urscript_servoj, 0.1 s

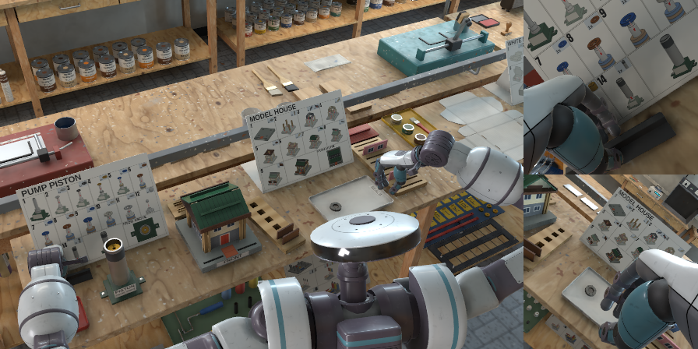R joints 149 76 -90 130 94 -71 26, 581 -259 242, 1 0 -100, 86 50 1, 17, tips 21 40 153, 34 77 154, 9 77 154. L joints 134 109 -100 99 81 -51 10, 528 799 33, 5 1 -100, -96 -29 -5, 18, tips 21 -39 153, 33 -77 155, 9 -77 155. Torso joints 334. Camera -663 388 1449, 74 -14 -66, -16 -99 3
servoj([2.5962, 1.3328, -1.5770, 2.2613, 1.6407, -1.2339, 0.4576]) # right
rq_move(219) # right
set_thumb([0.021, 0.040, 0.153]) # right
set_index([0.034, 0.077, 0.154]) # right
set_middle([0.009, 0.077, 0.154]) # right
servoj([2.3399, 1.9025, -1.7495, 1.7329, 1.4064, -0.8859, 0.1689]) # left
rq_move(216) # left
set_thumb([0.021, -0.039, 0.153]) # left
set_index([0.033, -0.077, 0.155]) # left
set_middle([0.009, -0.077, 0.155]) # left
set_torso([0.334])

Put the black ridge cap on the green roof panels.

set_thumb([0.022, 0.039, 0.153]) # right
rq_move(240) # left
set_thumb([0.021, -0.044, 0.153]) # left
set_index([0.033, -0.070, 0.155]) # left
set_middle([0.009, -0.072, 0.155]) # left
